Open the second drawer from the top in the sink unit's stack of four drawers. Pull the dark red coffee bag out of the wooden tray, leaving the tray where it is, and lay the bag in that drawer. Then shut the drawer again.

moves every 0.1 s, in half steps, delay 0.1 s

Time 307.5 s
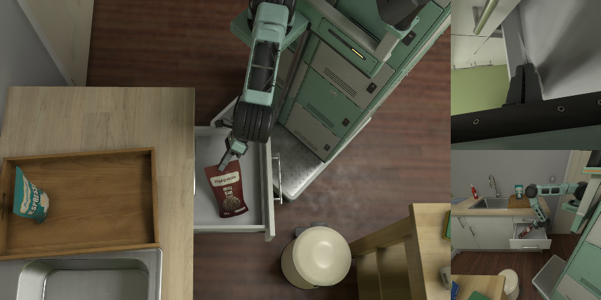C570 R510887370453557433494574567002e529778370

R502498500
hold
R502498500498500500540
R502498500498500500540
R502498500498500500540
R502496500498500500540
R502496502498500500540
R500498502500498500540
R500500502500498500540
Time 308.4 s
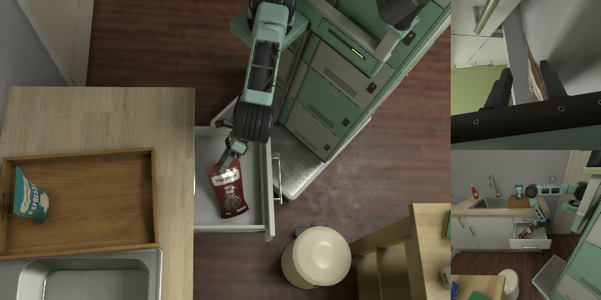C570 R510887369453557432494574567051e529778370

R500500500500500500530
R502498500
hold
R502510500500500498500
R502530500
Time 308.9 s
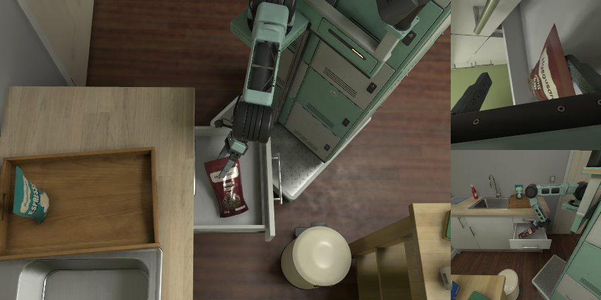C570 R510887369453557432493574567110e529778370

R500546500502500498500e490536504
R500554498504500498500
R500556498504500498500
R500558500504500498500
R500554506506500494500
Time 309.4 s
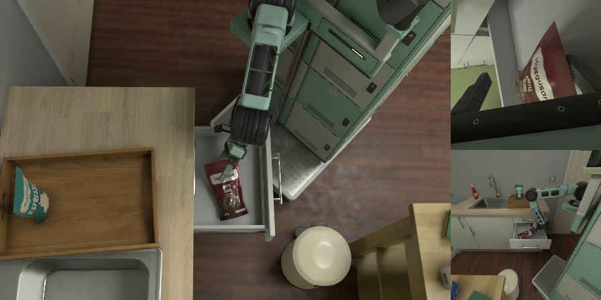C570 R510898369454559434495573568110e528787371

R498546516512500492500
R497534526516500488500
R497520534518500486500
R497498536518500486500
R497474534516500488500e472452499
